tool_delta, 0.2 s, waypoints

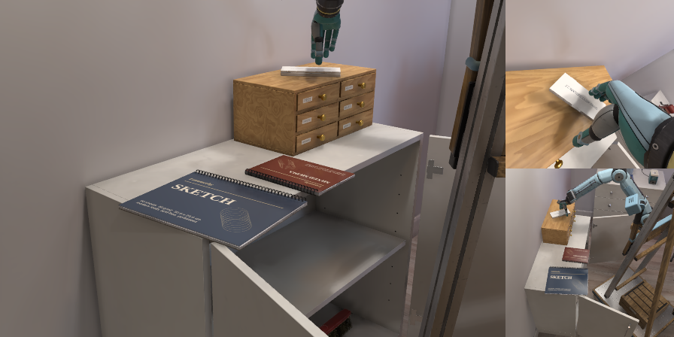R 175 239 1525, -3 100 -1, 4 1 100, 92, tips 15 -7 124, 21 100 125, 4 101 125, -13 101 122, -28 100 105. Camera 1270, 0 35 94, 100 0 0

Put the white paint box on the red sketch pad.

R485540504498500508499t500500500i500500500m500500500l500501500
